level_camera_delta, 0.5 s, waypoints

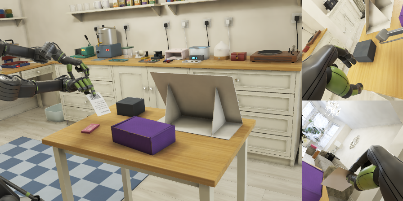R -284 329 1235, 59 57 -57, 41 -82 -41, 0, tips 15 40 123, 17 51 125, 6 45 66, -10 41 58, -22 41 53. L -408 309 1529, 22 97 1, -97 22 -5, 47, tips 15 -16 124, 23 -78 125, 6 -78 126, -9 -40 66, -21 -39 60. Base. Camera 1335, -2 29 96, 100 8 0

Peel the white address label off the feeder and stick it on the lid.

R497498505499500499500t500505498i501495498m500500500r500500500l500500500 L496499504499500499501t499499500i500500500m500500500r500500500l500500500 B515351646
